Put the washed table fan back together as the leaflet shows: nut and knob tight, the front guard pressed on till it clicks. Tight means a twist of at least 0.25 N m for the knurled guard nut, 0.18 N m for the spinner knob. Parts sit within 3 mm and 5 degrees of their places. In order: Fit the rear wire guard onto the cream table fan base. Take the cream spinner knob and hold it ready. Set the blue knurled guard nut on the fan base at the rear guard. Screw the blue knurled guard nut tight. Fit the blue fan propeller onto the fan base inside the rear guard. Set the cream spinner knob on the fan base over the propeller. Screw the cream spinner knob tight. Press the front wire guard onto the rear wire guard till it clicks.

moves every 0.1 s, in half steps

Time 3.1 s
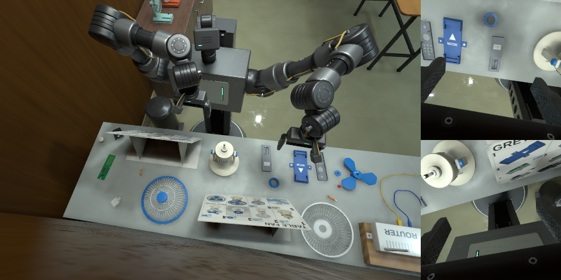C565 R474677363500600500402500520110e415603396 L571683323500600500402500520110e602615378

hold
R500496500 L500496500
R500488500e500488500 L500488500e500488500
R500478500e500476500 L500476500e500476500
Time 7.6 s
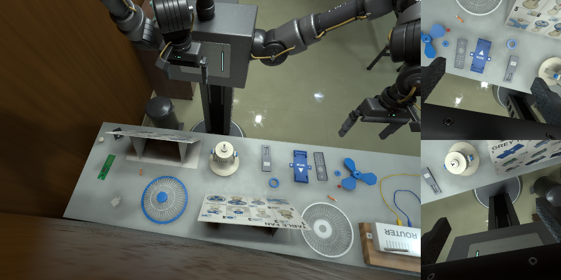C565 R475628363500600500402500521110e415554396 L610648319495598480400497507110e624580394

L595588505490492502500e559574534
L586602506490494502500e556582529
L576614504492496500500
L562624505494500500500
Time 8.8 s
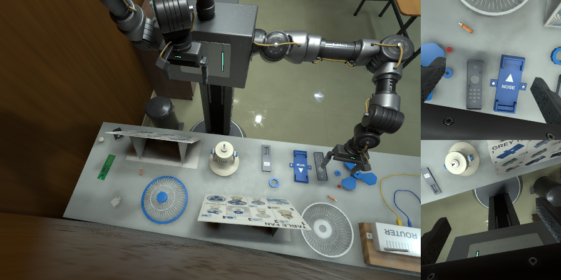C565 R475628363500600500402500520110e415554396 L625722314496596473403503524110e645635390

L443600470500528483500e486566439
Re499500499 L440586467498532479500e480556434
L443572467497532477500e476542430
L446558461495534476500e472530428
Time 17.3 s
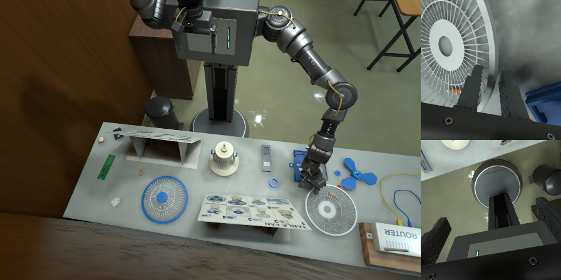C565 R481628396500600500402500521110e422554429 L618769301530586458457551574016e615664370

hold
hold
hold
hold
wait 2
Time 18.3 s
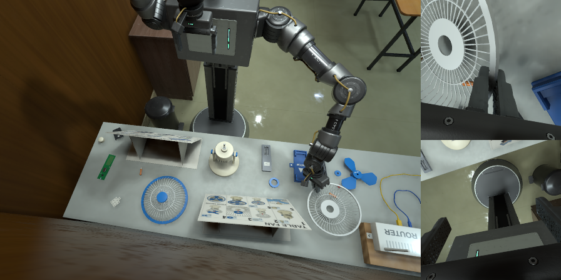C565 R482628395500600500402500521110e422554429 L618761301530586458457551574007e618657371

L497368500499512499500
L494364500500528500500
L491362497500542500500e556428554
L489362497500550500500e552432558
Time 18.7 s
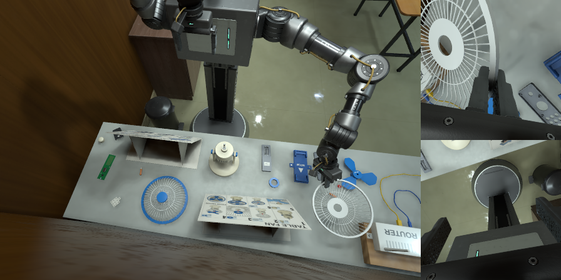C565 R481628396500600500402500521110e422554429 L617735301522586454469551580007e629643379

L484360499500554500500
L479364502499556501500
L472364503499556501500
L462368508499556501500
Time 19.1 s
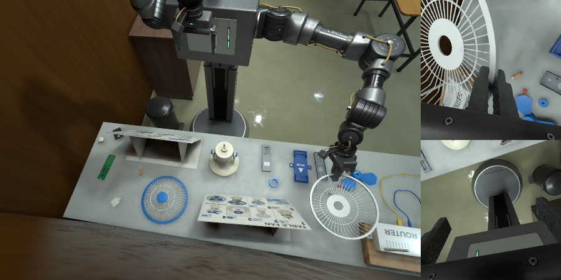C565 R481628396500600500402500521110e422554429 L612704302501586449505551586007e638633390

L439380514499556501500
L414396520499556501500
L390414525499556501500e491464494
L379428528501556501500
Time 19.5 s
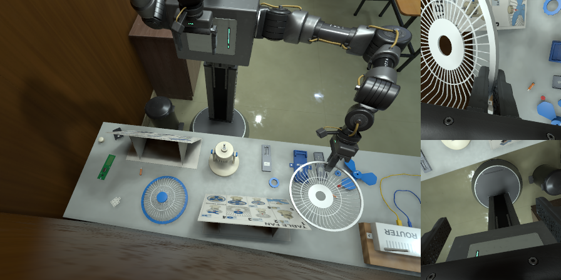C565 R482628396500600500402500521110e422554429 L595685306481586452536551578007e639627392

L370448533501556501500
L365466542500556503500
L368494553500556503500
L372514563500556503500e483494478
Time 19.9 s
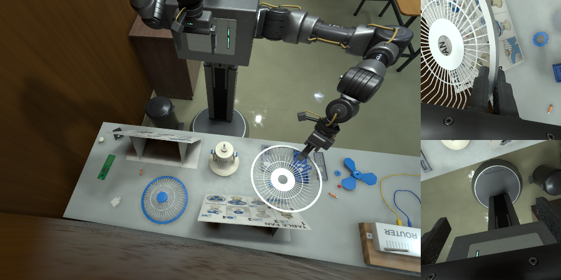C565 R481628396500600500402500521110e422554429 L570680315464586463562551559007e635623388

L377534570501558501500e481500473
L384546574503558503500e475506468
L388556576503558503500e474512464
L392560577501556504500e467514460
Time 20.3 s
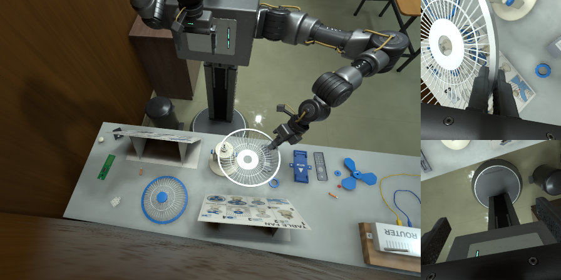C565 R481628396500600500402500521110e422554429 L547690330453586481580551532007e630623382

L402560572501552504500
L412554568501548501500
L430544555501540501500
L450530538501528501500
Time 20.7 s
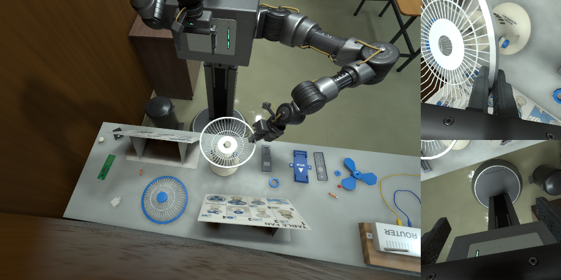C565 R481628396500600500402500521110e422554429 L532700342449586497586551507007e622626373

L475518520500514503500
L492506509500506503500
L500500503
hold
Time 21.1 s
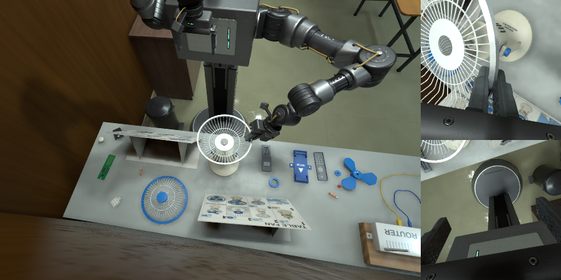C565 R482628396500600500402500521110e422554429 L530701344448586499586552504007e620628371

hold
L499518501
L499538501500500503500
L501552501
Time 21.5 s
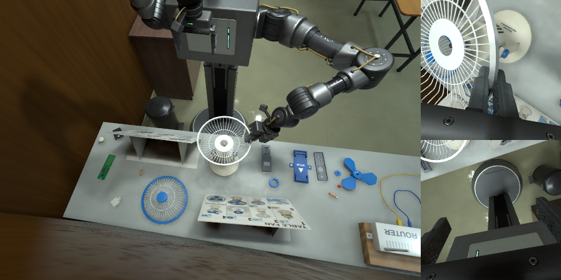C565 R481628396500600500402500521110e422554429 L530706344448585500585552504007e620630371

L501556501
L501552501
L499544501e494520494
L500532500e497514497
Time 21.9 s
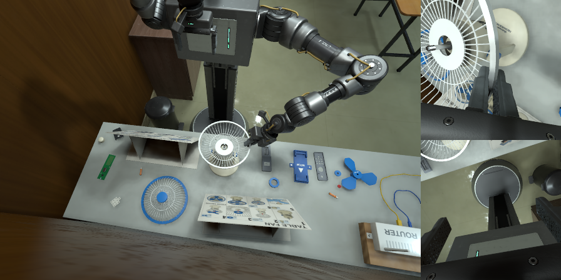C565 R481628396500600500402500521110e422554429 L530716344448585500585552504007e619636370

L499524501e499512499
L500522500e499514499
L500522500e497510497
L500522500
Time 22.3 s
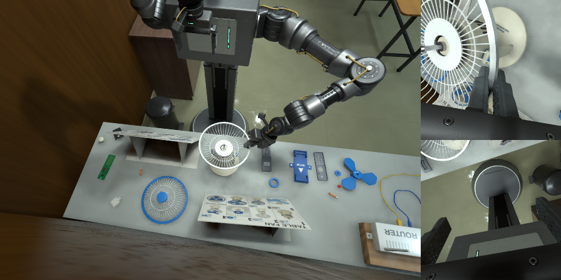C565 R482628396500600500402500521110e422554429 L530720344447585499584553504007e619638369

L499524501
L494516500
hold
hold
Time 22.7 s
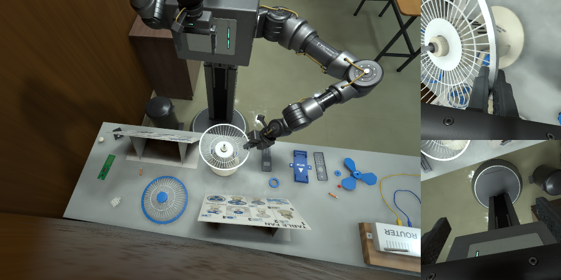C565 R481628395500600500402500521110e422554429 L530723344448585500585552504007e618639369

hold
hold
L497498500500500500523
hold
hold
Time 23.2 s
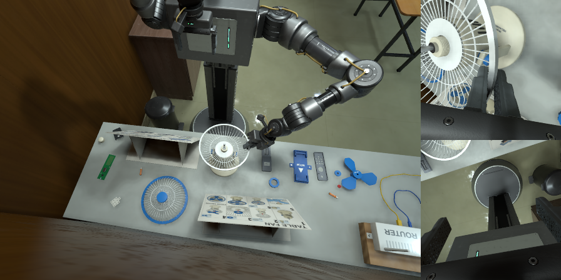C565 R481628396500600500402500521110e422554429 L530723344448585499585552504010e618639368

hold
hold
hold
hold
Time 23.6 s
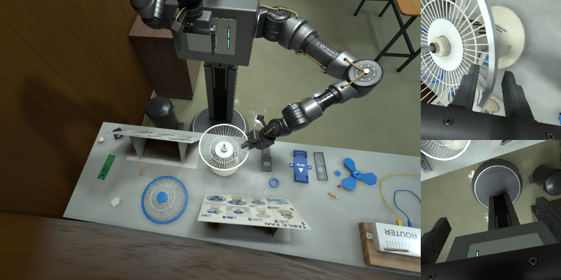C565 R481628396500600500402500521110e422554429 L530723344448585499585552504030e618639368

hold
R480512500500506500460 L513480501
R459524497500514500460 L524460501
R431540494500522500460 L537448499
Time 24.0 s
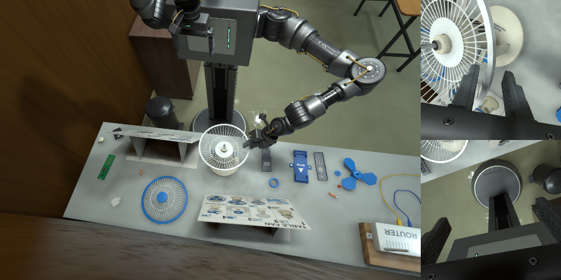C565 R478630395500600500403500525103e418555428 L532720344448585499585552504030e621637370

R411552492500528500460 L547454495500502497540
R394562492500534500463 L566482483500504489540
R387566491500536500500 L583518472500508475540
R385568489500536500500e407540499 L583566463501512459531
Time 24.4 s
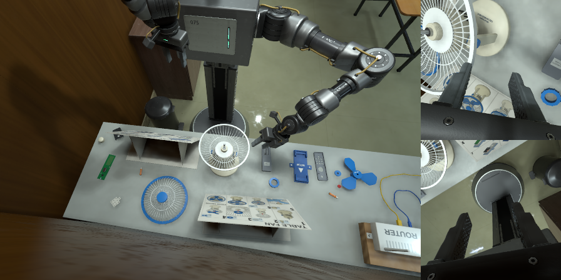C565 R461640394500600500409500542053e401561425 L543715342452588499588548502049e625634375

R385570489500538500500e410542504 L573598462500514448500e430498438
R385570489500538500500e414546506 L556616465498516445500e408512425
R384568488500538500500e415550507 L542612471495514448500
R385570489500536500500 L527590481495512459500
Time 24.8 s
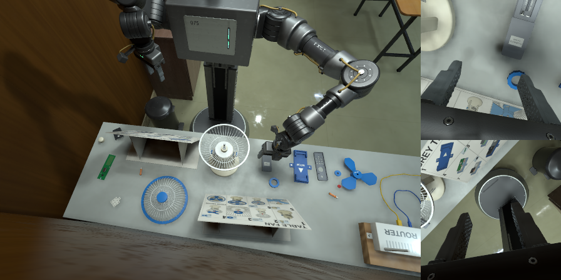C565 R436656392501600500425500567051e383570426 L557736334487599502599513492073e610636363

R387568488499536501500 L515562490497508472500
R388568489499538501500 L508532497497504486500
R389568488500538503500e431560517 L503512500
R389568488500538503500e435560521
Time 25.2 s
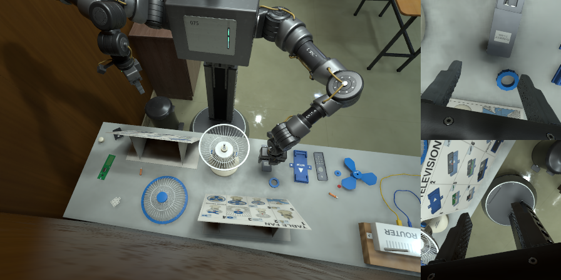C565 R413670390501600500445500584051e367583429 L559744333499600500599501488073e602639358

R389568485499536501500e440560522
R385570484499536501500e440564525
R384570482499538501500e448564525
R385572484499538501500e454564525
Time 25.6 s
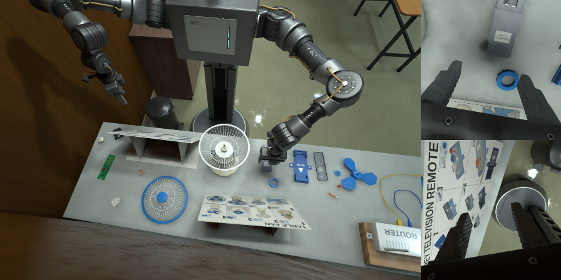C565 R394682388500600500465500594051e355596434 L559744333499600500599501488073e602639358

R391570484499538501500
R391572484499536501500
R391576484499538501500
R394578484499538501500e473570508
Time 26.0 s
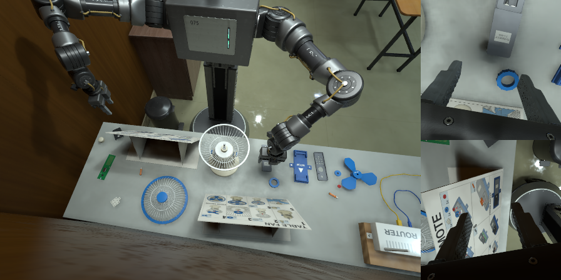C565 R369699385501600500493500600051e347608438 L559744333499600500599501488073e602639358

R395582482499538501500e477568503
R401586482499536501500e483572495
R403590482499536501500e487574490
R409596482499538501500e491578486
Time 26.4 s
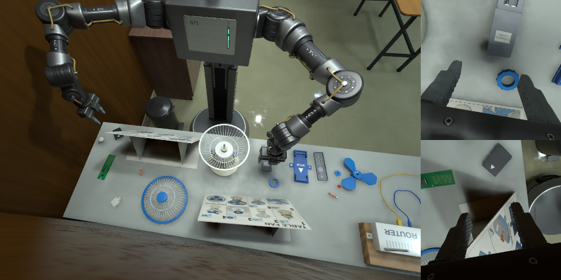C565 R349716382501600501519499598051e344623438 L559744333499600500599501488073e602639358

R413602483499538501500e498568479
R422606483499538501500
R428606483497536503500e509574464
R439604486497534503500
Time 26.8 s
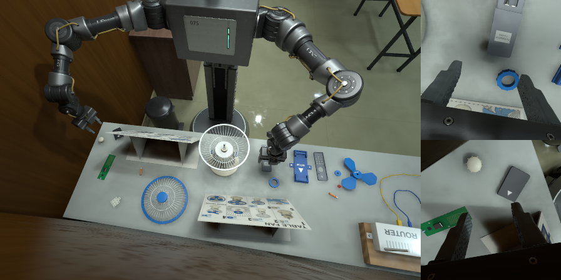C565 R334735381501600501541498591051e344637431 L559744333499600500599501488073e602639358

R450598488497532500500
R469580489497524500500
R484554490497516500500
R496526490
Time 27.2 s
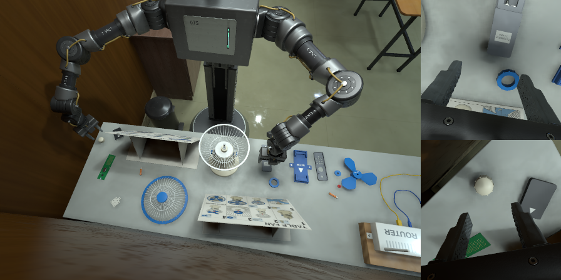C565 R326753379500600501558499582051e348649425 L559744333500600500599500488073e602639358

R499508496499504501500
hold
R501500499
L500500500
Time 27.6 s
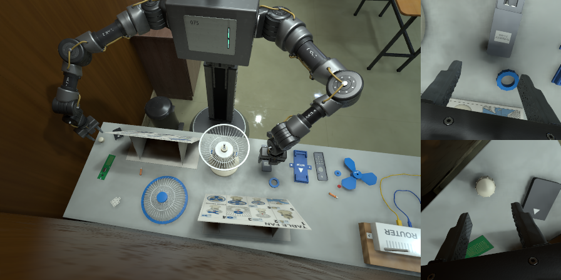C565 R325755379500600500560500580051e348650425 L559744333499600500599501488073e602639358

hold
R499502499500498500500
R492514503500488500500
R482532507499476499500
R478550509499474499500
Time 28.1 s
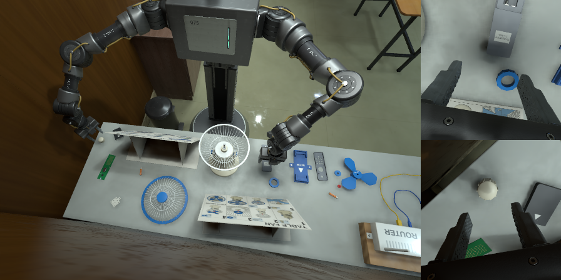C565 R324757379500600500556500583051e349652424 L559744333499600500599501488073e602639358

R482562507499480501500
R490560504499488501500
R497552503
R500540500
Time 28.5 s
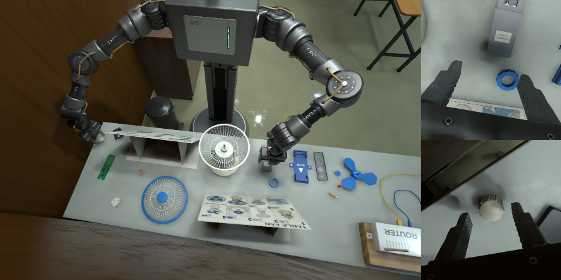C565 R321769380500600500545500589051e353661421 L559744333499600500599501488073e602639358

R500530500
R500518500
hold
hold
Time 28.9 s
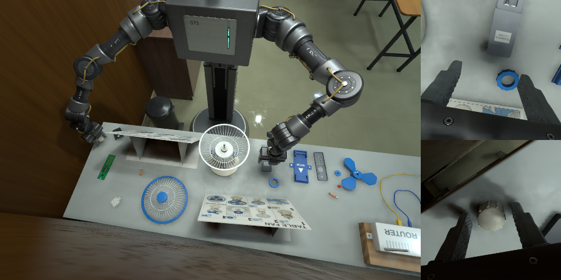C565 R321774380500600499545501589051e355665419 L559744333499600500599501488073e602639358

hold
R500498500500500500460
R500500500500500500460
R500500500500500500460
R500500500500500500460
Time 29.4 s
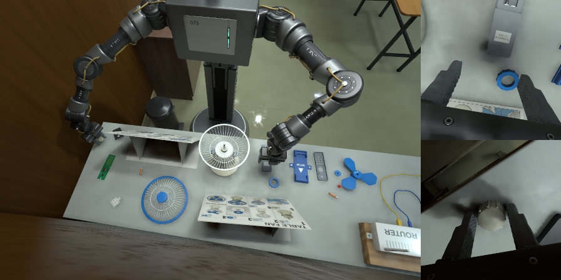C565 R321774380500600499545501589033e355665419 L559744333499600500599501488073e602639358

R500500500500500500467
hold
R500496500
R500478500
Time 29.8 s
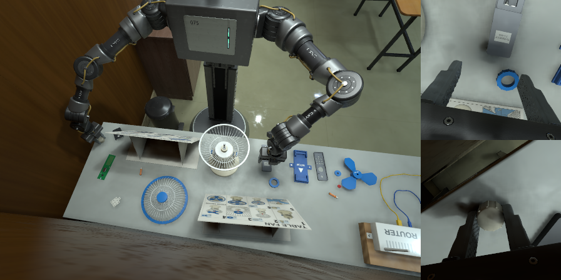C565 R321773380500600499545501589031e355665419 L559744333499600500599501488073e602639358

R501454501500498500500
R514424503500486500500
R533404506501472499500
R558396509501460499500
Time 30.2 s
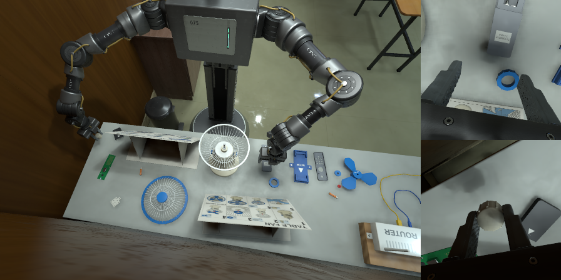C565 R325758381500600499534501594031e349653425 L559744333499600500599500488073e602639358

R579398513501456499500
R594402515501454499500
R599410515501454499500
R602416515503452500500
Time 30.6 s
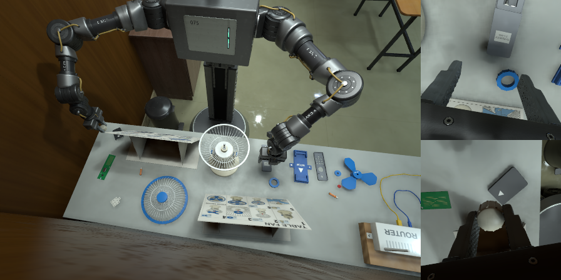C565 R343739383500600499503501600031e343637434 L559744333499600500599501488073e602639358

R606418514503452500500
R609420511501454499500
R613422506501454499500
R615428502501452499500e518452473
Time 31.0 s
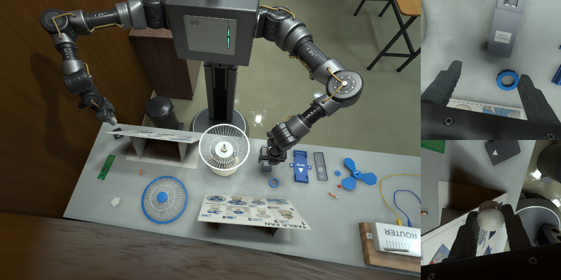C565 R365723385500600499471501596031e343628436 L559744333499600500599501488073e602639358

R619434495501452499500
R620442488503454500500
R624444478503454500500
R624448475501454499500
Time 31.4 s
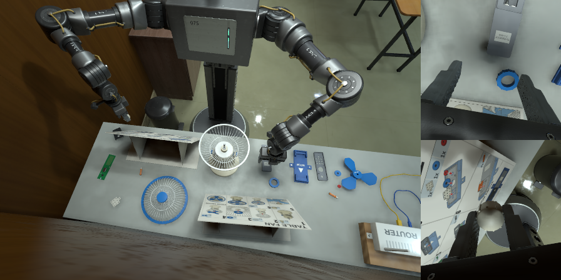C565 R388712382500600500442500582031e350619425 L559744333499600500599501488073e602639358

R624448472501452499500e566450420
R623448474501454499500e575448422
R620448474500454500500e579450426
R611450477500458500500e577456438
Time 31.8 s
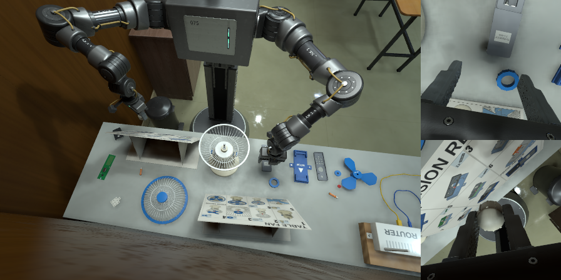C565 R412701376500600500419500559031e364609410 L559744333499600500599501488073e602639358

R599454478500462500500e573460448
R576466484501476499500e557470464
R552476489501488499500
R525488494
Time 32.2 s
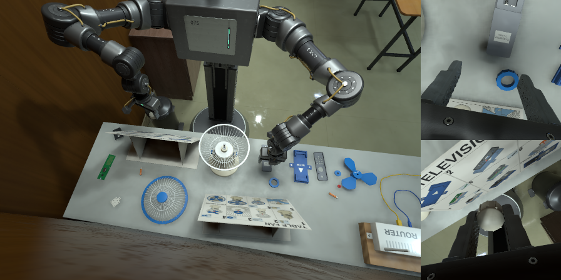C565 R426695373500600501411499546031e376603401 L559745333499600500599501488073e602639358

R508494497
R500500500499500499500
hold
hold
